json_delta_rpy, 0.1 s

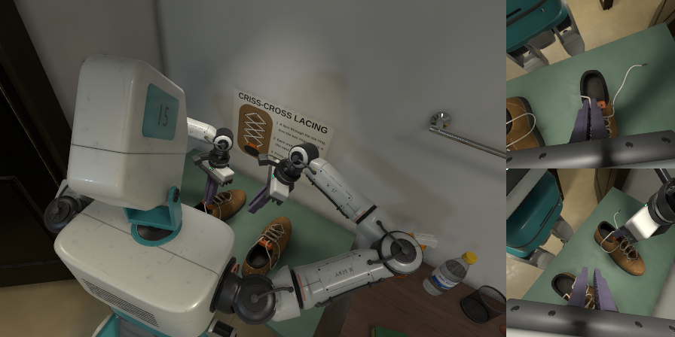R 346 -125 248, -12 41 -91, 97 26 -1, 14. L 382 57 141, -24 11 -97, 40 92 0, 4. Base. Camera -180 -269 924, 70 21 -68, 37 -92 9

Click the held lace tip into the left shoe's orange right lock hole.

{"left": {"grip": 0.15}}
